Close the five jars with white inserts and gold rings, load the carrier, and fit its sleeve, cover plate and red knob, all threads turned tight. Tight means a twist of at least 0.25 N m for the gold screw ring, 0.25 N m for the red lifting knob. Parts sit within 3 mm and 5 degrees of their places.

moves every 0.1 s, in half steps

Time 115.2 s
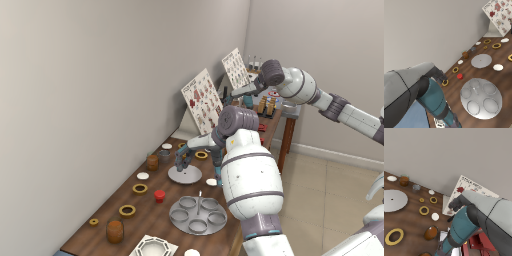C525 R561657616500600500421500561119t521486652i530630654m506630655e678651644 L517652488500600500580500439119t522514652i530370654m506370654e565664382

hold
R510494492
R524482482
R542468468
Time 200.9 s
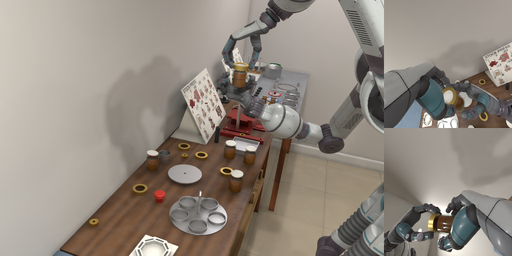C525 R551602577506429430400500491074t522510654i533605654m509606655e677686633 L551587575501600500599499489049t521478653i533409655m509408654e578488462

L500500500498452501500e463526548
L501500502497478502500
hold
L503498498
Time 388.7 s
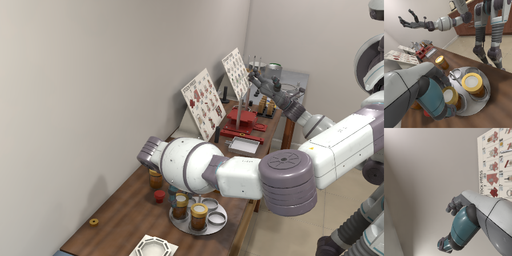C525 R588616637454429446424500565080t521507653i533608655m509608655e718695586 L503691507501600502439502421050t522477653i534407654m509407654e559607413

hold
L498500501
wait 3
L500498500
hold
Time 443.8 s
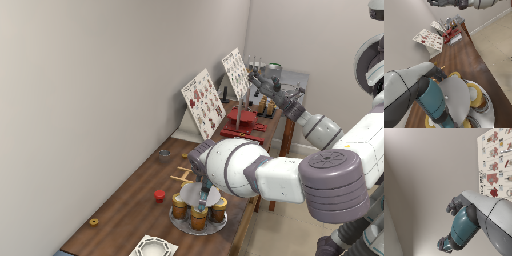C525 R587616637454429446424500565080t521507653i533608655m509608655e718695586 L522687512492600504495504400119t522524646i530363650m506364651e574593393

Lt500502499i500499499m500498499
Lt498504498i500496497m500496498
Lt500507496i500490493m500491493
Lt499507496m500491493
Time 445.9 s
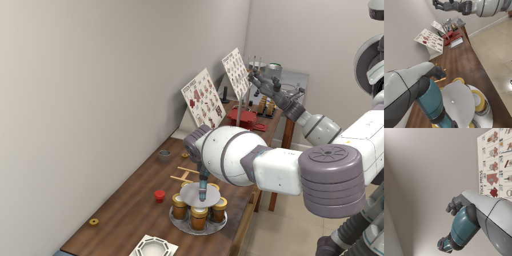C525 R587616637454429446424500565080t521507653i533608655m509608655e718695586 L522677512500600500495500400119t522525647i532360649m507358648e573591394

Lt502489505i502511505m502512506
Lt500494502m501506503
hold
hold
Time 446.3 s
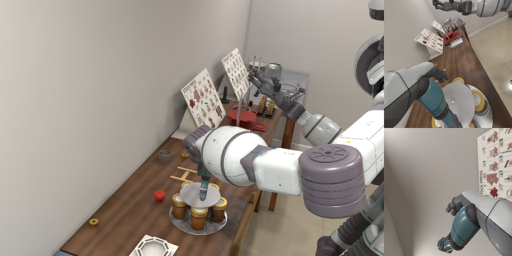C525 R587616637454429446424500565080t521507653i533608655m509608655e718695586 L522677512500600500495500400119t522514652i534371654m509369654e573591394

hold
hold
hold
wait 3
L473502513500486500500t500495501i500503501m500501500
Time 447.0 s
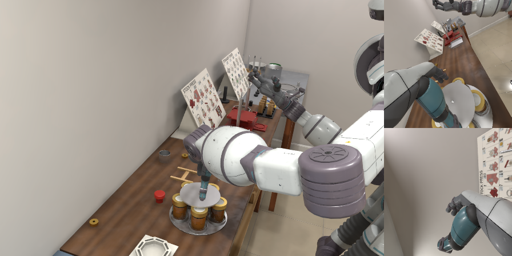C525 R587616637454429446424500565080t521507653i533608655m509608655e718695586 L522677512500600500495500400119t522514652i534371654m509369654e573591394

L444504527500468500500t500490502i500508501m500505500e476496522
L415508540500450500500t500487501i500511501m500508500
L396508548498438501500t499487501i500511500m500510500
L389508552498434501500t499488500i500510500m500511500
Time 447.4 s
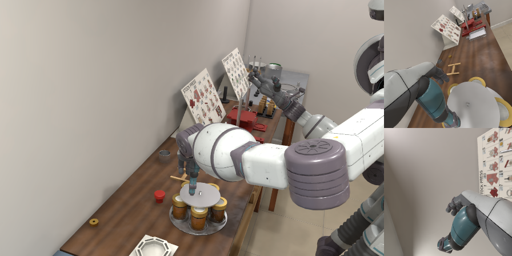C525 R587616637454429446424500565080t521507653i533608655m509608655e718695586 L506679519501600500527500404101t522501653i534382655m509377654e566591401

L390510554499434503500t500489500i500510500m500511500
L404534546502442503500t500489500i500510500m500511500e454514562
L423562538502452503500t500489500i500511500m500511500
L453570522499470503500t500489500i500511500m500511500
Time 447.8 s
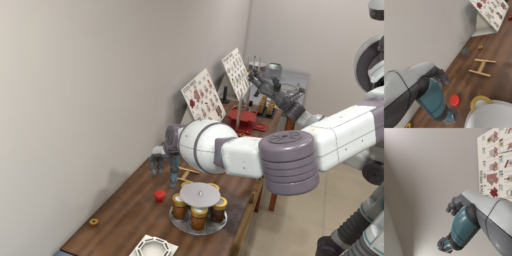C525 R587616637454429446424500565080t521507653i533608655m509608655e718695586 L488684528501600500560499420077t521489653i534393655m509389654e556594414

L480560509t500492500i500510500m500511500
L495536498500496504500t500498500i500505500m500510500
L502522499t500499500i500503500m500505500
Lt500502500m501500500
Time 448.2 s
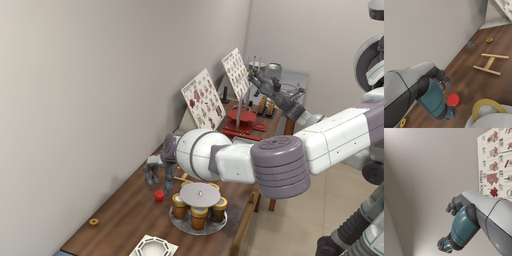C525 R587616637454429446424500565080t521507653i533608655m509608655e718695586 L483694530500600500568500426057t521481653i534404655m509402654e554599417

Lt500497500i500503500m501500500
Lt500501500i500501500m500501500
Lt500499500m500501500
Lt500499500i500499500m500502500
hold
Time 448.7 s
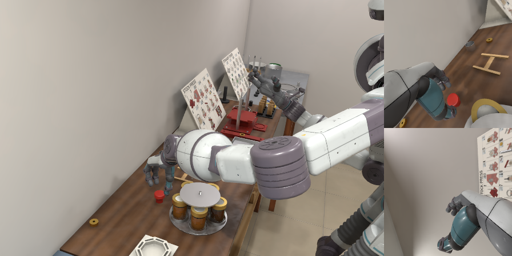C525 R587616637454429446424500565080t521507653i533608655m509608655e718695586 L483695530500600500568500426055t521480653i534405655m509404654e555599417

hold
L500518500
L503534501
L503540501
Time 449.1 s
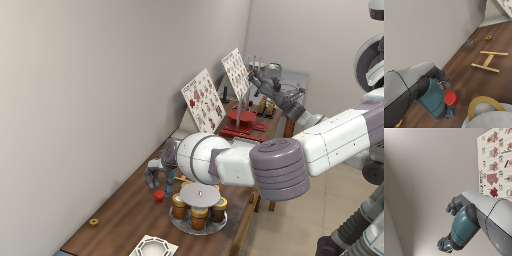C525 R587616637454429446424500565080t521507653i533608655m509608655e718695586 L484699530500600500568500426054t521479653i534405655m509405654e554601418

L500532500
L499520498
hold
hold
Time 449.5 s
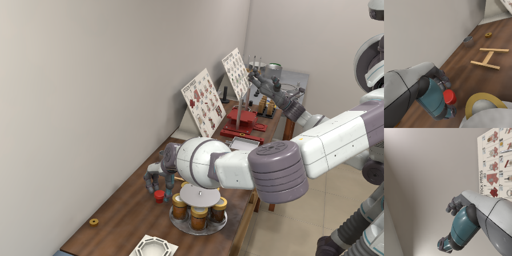C525 R587616637454429446424500565080t521507653i533608655m509608655e718695586 L484703530500600500568500426054t521479653i534405655m509405654e554603419

hold
Lt500498500i500502500m500501500
Lt500495500i500506500m500505500
Lt500492500i500509500m500508500
Lt500490500i500511500m500510500
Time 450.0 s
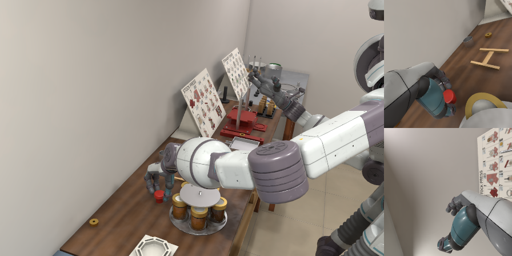C525 R587616637454429446424500565080t521507653i533608655m509608655e718695586 L484703530500600500568500426042t522474653i534412655m509411654e554603419

Lt500489500i500511500m500511500
Lt500489500i500506500m500511500
Lt500499499i500502499m500500499
Lt501492497i499504498m499502498
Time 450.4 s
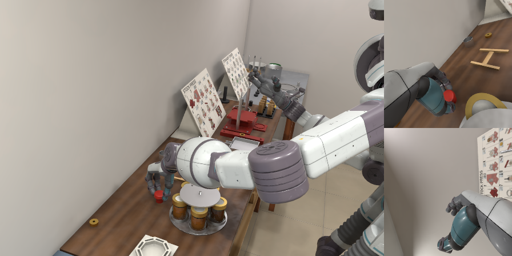C525 R587616637454429446424500565080t521507653i533608655m509608655e718695586 L484703530500600500568500426034t521471654i534417655m509416655e554603419

Lt501486496i499506498m499504497
Lt501488498i499505499m500504499
L500494500t501488498i499506499m500505499
L502470499i499507499e501480493
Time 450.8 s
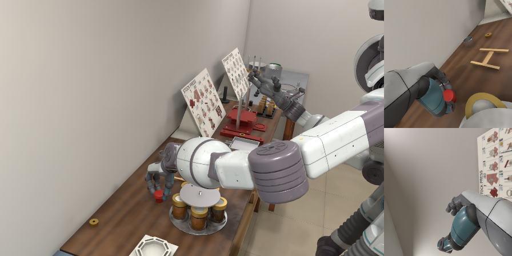C525 R587616637454429446424500565080t521507653i533608655m509608655e718695586 L484702530500600500568500426032t522469653i534417655m509415654e554603419

L505438497500494500500m500506498e504468482
L521404488500478500500t501488497i499508498e516464464
L545394478499462498500t501486497m500507498e531474449
L566400466500440500500t501485496i499509497e541498443
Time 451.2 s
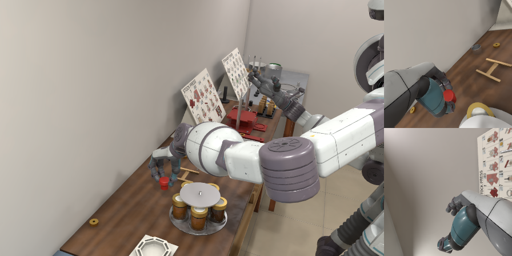C525 R587616637454429446424500565080t521507653i533608655m509608655e718695586 L488686527500600500577500437032t522469653i534418655m509416654e558597412

L583422456500424500500
L590448452500414500500t501484496
L588454453498412501500i498508498
L588470453497412499500
